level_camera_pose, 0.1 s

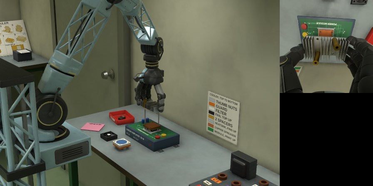R 53 713 1985, 0 100 0, -57 0 82, 104, tips 0 -66 177, 30 61 179, 0 61 178, -30 61 178. Camera 896, 0 32 95, 100 0 0
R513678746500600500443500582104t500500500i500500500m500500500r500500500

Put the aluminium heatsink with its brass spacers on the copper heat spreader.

R513682746500600500443500582089t500527499i500485500m500485500r500484500
